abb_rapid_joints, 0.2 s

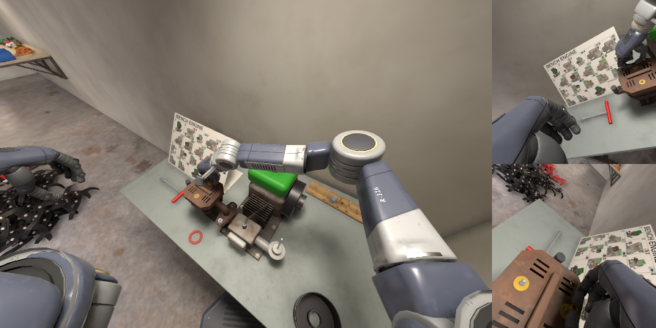R joints -4 87 -103 70 75 -42 25, 497 183 194, 3 -1 -100, 54 84 1, 2, tips 17 34 107, 18 57 108, 7 44 67, -10 41 60, -21 40 54. L joints 97 69 -32 110 91 -113 -7, 297 436 412, 0 -1 -100, -99 17 0, 35, tips 15 -22 124, 21 -72 126, 4 -72 125, -13 -73 121, -28 -74 110. Torso joints 603. Base. Head 5 47. Camera 113 9 723, 68 5 -73, 8 -100 0
T_ROB_R: MoveAbsJ [-4.4,87.2,-103.5,69.7,74.5,-41.7,25.5], vmax, fine, tool0;
T_ROB_R: g_MoveTo 1.8;
T_ROB_R: Set_thumb [17.3,33.9,107.0];
T_ROB_R: Set_index [18.3,57.2,108.3];
T_ROB_R: Set_middle [6.7,44.2,67.5];
T_ROB_R: Set_ring [-9.9,41.5,59.8];
T_ROB_R: Set_little [-21.1,40.1,54.2];
T_ROB_L: MoveAbsJ [97.0,69.0,-32.1,110.0,91.0,-113.4,-6.7], vmax, fine, tool0;
T_ROB_L: g_MoveTo 35.2;
T_ROB_L: Set_thumb [14.7,-21.8,124.1];
T_ROB_L: Set_index [21.1,-72.2,125.6];
T_ROB_L: Set_middle [4.3,-71.9,125.2];
T_ROB_L: Set_ring [-12.7,-72.9,121.4];
T_ROB_L: Set_little [-27.9,-74.4,109.7];
Set_torso [602.5];
Set_base [0.0,0.0,0.0];
Set_head [4.6,47.0];

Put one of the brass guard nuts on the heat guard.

T_ROB_R: MoveAbsJ [-4.4,87.2,-103.4,69.5,74.7,-41.7,25.1], vmax, fine, tool0;
T_ROB_R: g_MoveTo 0.0;
T_ROB_R: Set_thumb [17.8,36.8,106.0];
T_ROB_R: Set_index [18.7,54.1,106.8];
T_ROB_R: Set_middle [6.7,44.3,67.1];
T_ROB_R: Set_ring [-10.0,41.9,59.2];
T_ROB_R: Set_little [-20.7,40.2,53.8];
T_ROB_L: Set_thumb [15.0,-21.4,124.9];
T_ROB_L: Set_index [21.0,-72.1,125.7];
T_ROB_L: Set_middle [4.3,-71.5,125.4];
T_ROB_L: Set_ring [-12.7,-73.0,121.3];
T_ROB_L: Set_little [-28.5,-73.7,109.5];
